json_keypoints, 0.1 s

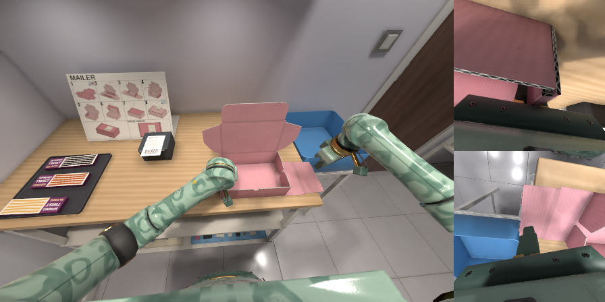R 446 -378 72, 16 4 -99, -34 94 -2, 0. L 466 -9 26, 54 -1 -84, 2 100 0, 9. Base. Head -5 49. Camera 134 -7 544, 66 -5 -75, -8 -100 0
{"right": {"points": [426.2, -383.3, 190.3, 449.1, -387.6, 72.1, 442.2, -368.8, 71.8]}, "left": {"points": [402.1, -7.7, 127.2, 466.7, 5.4, 25.8, 466.1, -23.8, 25.9]}, "base": [0.0, 0.0, 0.000], "head": [-0.081, 0.851]}

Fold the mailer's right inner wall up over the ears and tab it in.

{"right": {"points": [428.1, -400.8, 175.1, 450.1, -407.8, 57.0, 446.4, -388.1, 56.8]}, "left": {"points": [404.0, -5.8, 117.5, 469.0, 7.2, 16.5, 468.7, -20.5, 16.6]}}
